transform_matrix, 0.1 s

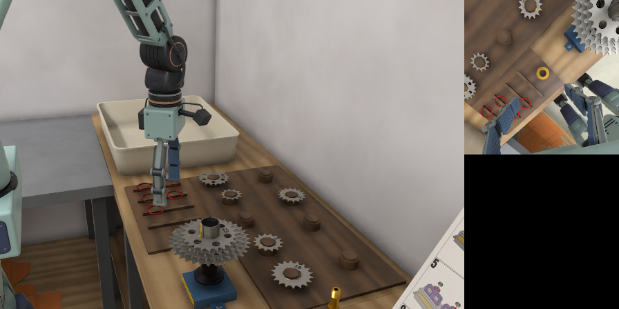R 377 68 124, 0 -1 -100, -49 -87 1, 103. Base. Camera 171 -753 574, 36 84 -41, 93 -38 3
matrix: 0.870 -0.493 -0.001 0.377 -0.493 -0.870 -0.008 0.068 0.003 0.007 -1.000 0.124; gripper: 0.103
base: 0.000 0.000 0.000

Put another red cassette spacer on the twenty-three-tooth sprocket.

matrix: 0.834 -0.552 0.000 0.373 -0.552 -0.834 0.001 0.110 -0.001 -0.001 -1.000 0.097
